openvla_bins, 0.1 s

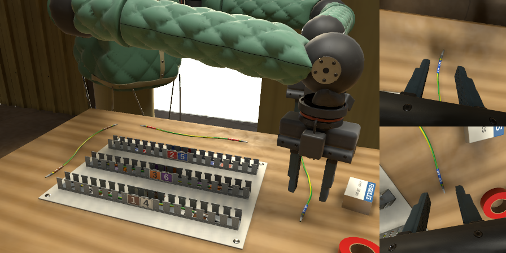R 198 103 573, -1 92 40, 85 21 -47, 40. L 275 4 803, -1 92 40, 90 18 -39, 40. Camera 1177, 1 -92 -40

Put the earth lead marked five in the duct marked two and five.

128 128 128 128 128 128 92 127 129 127 128 128 128 93
